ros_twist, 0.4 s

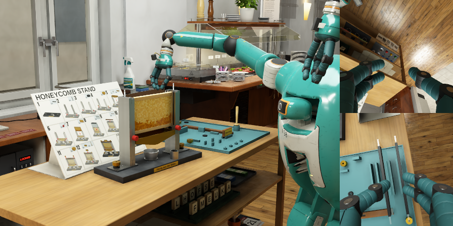R 351 -683 216, 31 19 -93, 40 -92 -5, 19, tips 0 -18 145, 12 18 147, -12 17 147. L 376 324 365, 26 -10 -96, 44 90 3, 38, tips 0 28 146, 12 -27 146, -12 -27 147. Base. Camera 1136 1139 480, -41 -89 -19, -91 42 0

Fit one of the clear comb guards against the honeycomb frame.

right_twist: {linear: {x: -0.002, y: -0.026, z: -0.058}, angular: {x: -0.06, y: -0.04, z: 0.22}}
right_gripper: {position: 0.019}
right_thumb: {thumb_x: 0.000, thumb_y: 0.000, thumb_z: 0.000}
right_index: {index_x: 0.000, index_y: 0.000, index_z: 0.000}
right_middle: {middle_x: 0.000, middle_y: 0.000, middle_z: 0.000}
left_twist: {linear: {x: 0.000, y: 0.000, z: 0.000}, angular: {x: 0.00, y: 0.00, z: 0.00}}
left_gripper: {position: 0.038}
left_thumb: {thumb_x: 0.000, thumb_y: 0.000, thumb_z: 0.000}
left_index: {index_x: 0.000, index_y: 0.000, index_z: 0.000}
left_middle: {middle_x: 0.000, middle_y: 0.000, middle_z: 0.000}
cmd_vel: {linear: {x: 0.000, y: 0.000}, angular: {z: 0.000}}
